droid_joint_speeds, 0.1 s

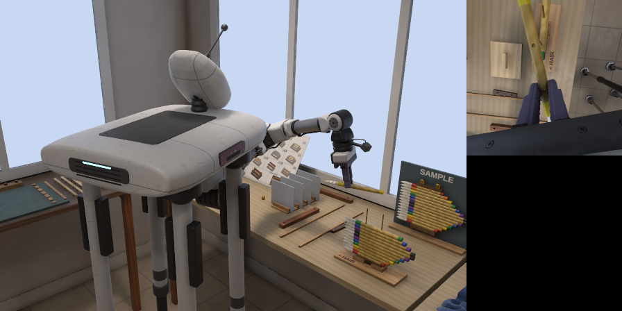R joints 0 105 65 106 72 97 -20, 479 -401 1073, -1 -21 -98, -100 3 0, 13. Torso joints 573. Base. Camera -921 -713 1665, 83 45 -33, 48 -88 -1

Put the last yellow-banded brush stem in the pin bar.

[0.29, -0.19, 0.19, -0.06, 0.16, -0.14, 0.63, 1.00, 0.000, 0.000, 0.000, 0.00]
